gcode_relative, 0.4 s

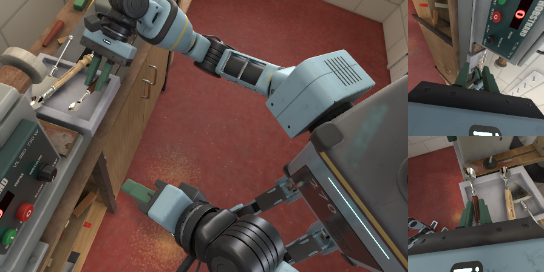R 462 -549 222, 60 37 -71, 60 -79 10, 15. L 500 -227 343, 30 -74 -60, 38 -49 79, 30. Camera 556 -113 798, -40 -30 -87, -84 50 22

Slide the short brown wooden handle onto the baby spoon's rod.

T1 G91 G1 X3.3 Y-14.2 Z-27.7 A-0.1 B0.3 C-0.8 S0.0
